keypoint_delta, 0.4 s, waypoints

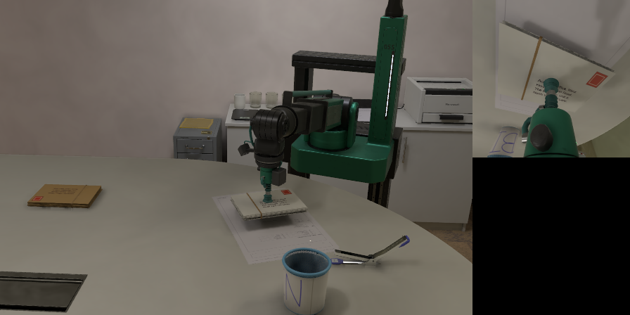R 78 553 1114, 0 100 0, 61 0 79, 0. Camera 598, 0 37 93, 100 0 0

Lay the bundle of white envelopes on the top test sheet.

R500506499501499500501499500
